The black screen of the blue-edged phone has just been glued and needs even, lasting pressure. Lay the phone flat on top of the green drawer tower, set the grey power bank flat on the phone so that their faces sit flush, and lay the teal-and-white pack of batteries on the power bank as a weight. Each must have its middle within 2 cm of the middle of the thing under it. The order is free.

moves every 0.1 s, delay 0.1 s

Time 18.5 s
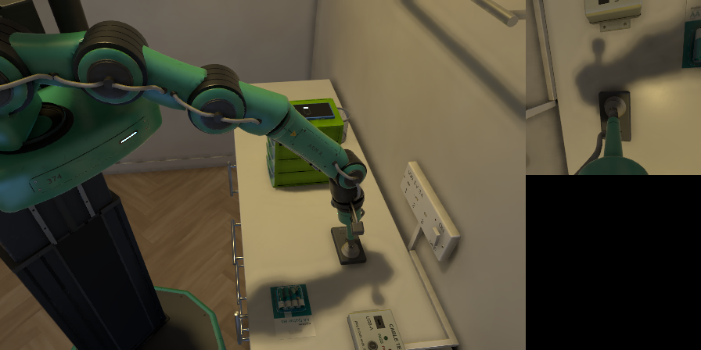C543 R554698390519598492402518487000e478584385

R501485499499499499500
R502472503500495497500
R498464507500491496500
R498457511501487493500
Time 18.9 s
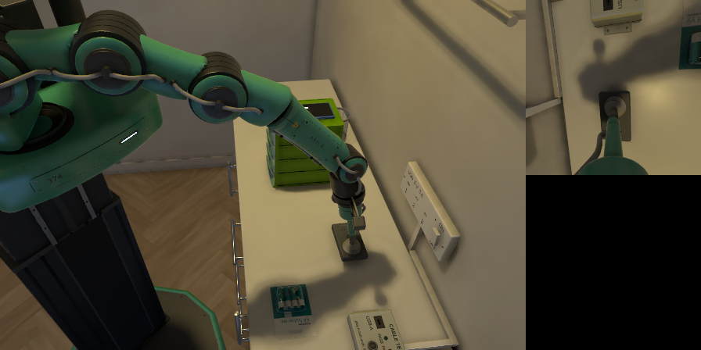C543 R554691391521597493404520483000e479571386

R496457514501485490500
R496457516501483489500
R496457518501483489500
R497458519500482491500
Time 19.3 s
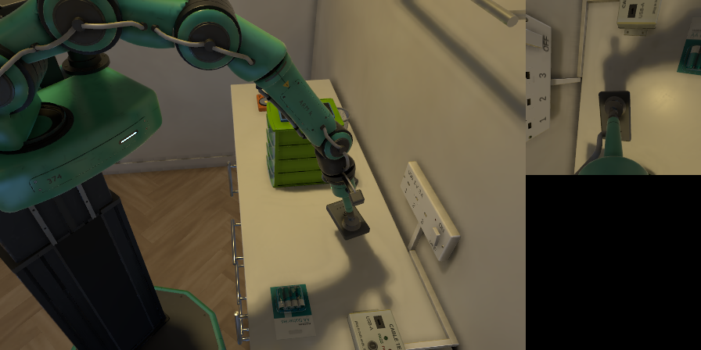C543 R552674397535594500413532462000e475549387

R496460520499482492500
R497461522499482491500
R496463523498482490500
R496464525497483490500
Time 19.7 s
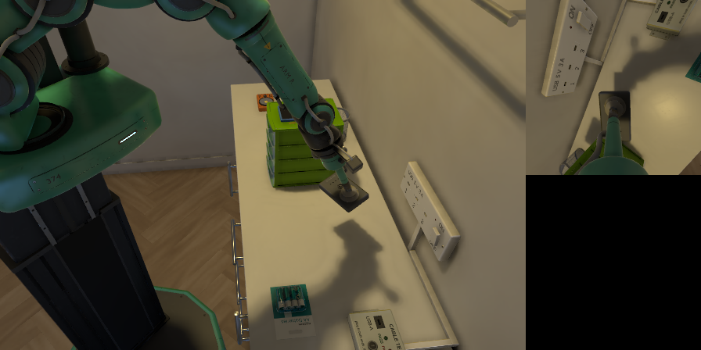C543 R550657406545589509431542441000e470534389

R495465526496483490500
R495466528495483491500
R494468529494482493500
R493470532493482495500
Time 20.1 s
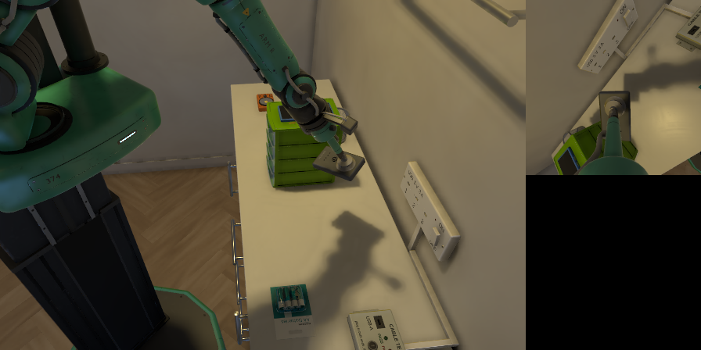C543 R547642417553583516454545424000e461525392

R494471533493482498500
R495477530494485500500
R496483527495487502500
R495487526496488504500
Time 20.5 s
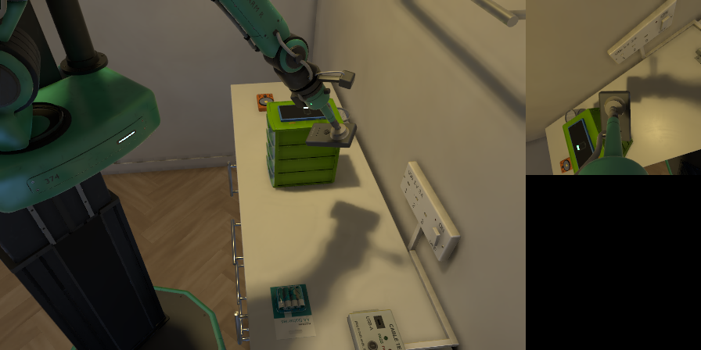C543 R543632430551584520474537411000e458518396

R494486531496487507500
R492488537495486509500
R491492542495485511500
R491499543495485513500
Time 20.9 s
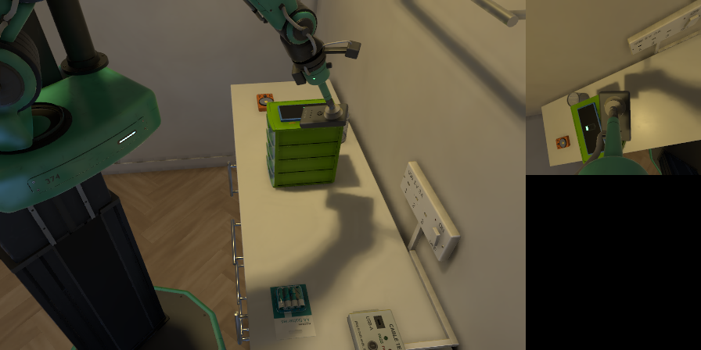C543 R540626444537590521488527404000e459519402

R491506542496485513500
R491512540496485512500
R491517536497486509500
R492520531498488507500
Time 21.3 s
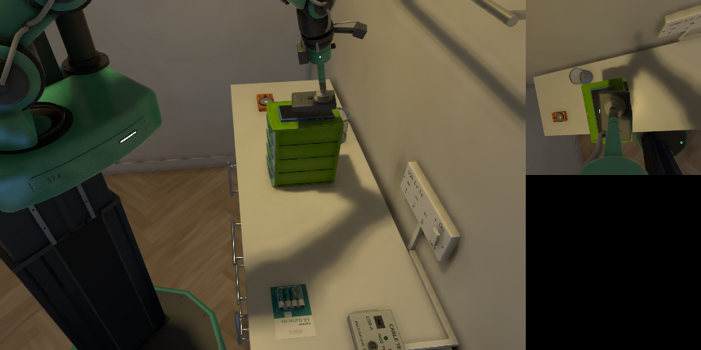C543 R536629461515597519505518402000e465532411

R494518522500491504500
R496512514501495502500
R498505506501498500500
R499501501501499500500
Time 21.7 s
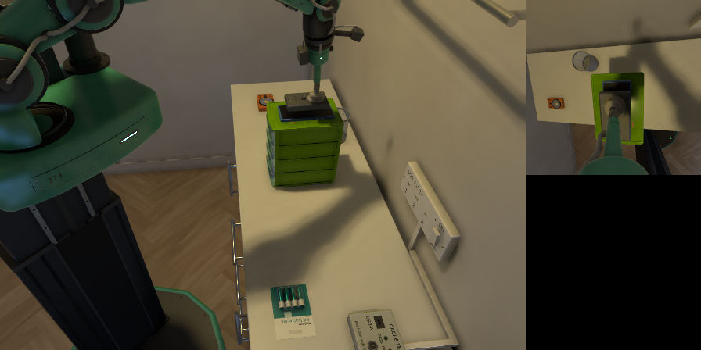C543 R533636470507598518515517403000e467542416

hold
Re503495502
Re503494502
hold
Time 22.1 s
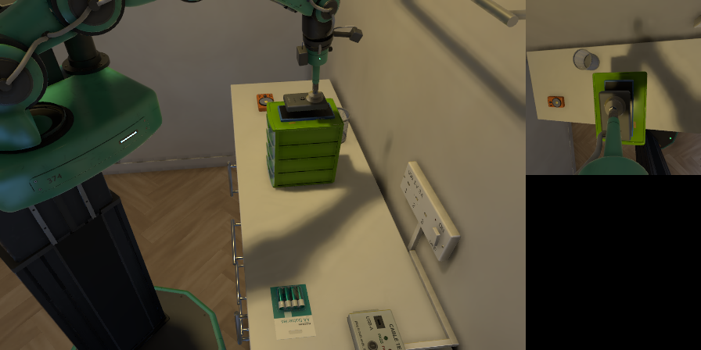C543 R533636471507598519516517403000e467542416

Re502495502
R501500498
R501502497
R502503497501501500500
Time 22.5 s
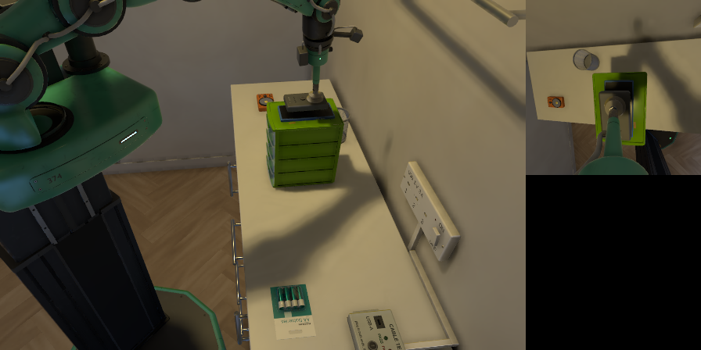C543 R533637470507598519516517403000e467542416

R501504497
R501503497
R501503497501501499500
R502503497
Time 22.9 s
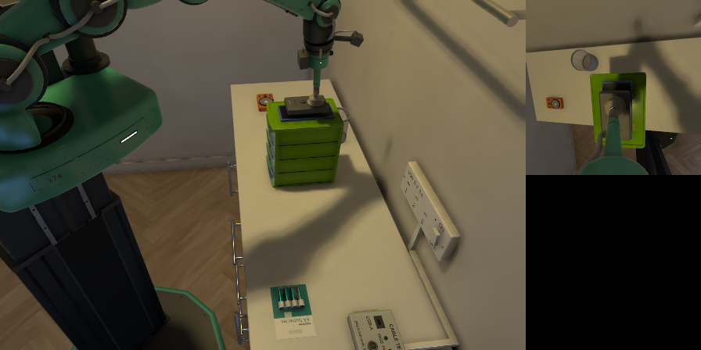C543 R534639470508598519514518403000e467543415

R501503497
R501503498
R501502498
R500502499
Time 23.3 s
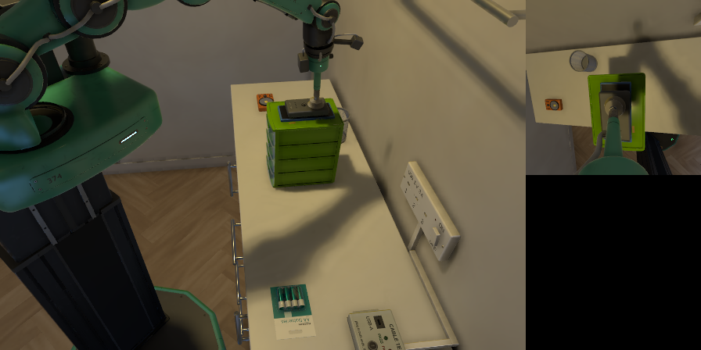C543 R534641469508598519514518403000e468544415

R500502499
R500499498
R500499498
hold
hold
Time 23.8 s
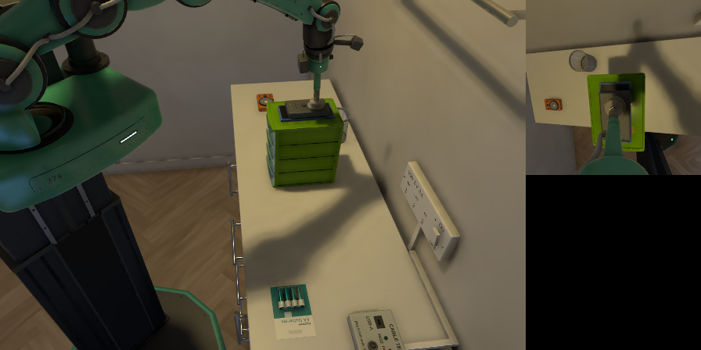C543 R534641469508598519514518403000e468544415

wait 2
R500499499501500500530
hold
R501500499
hold
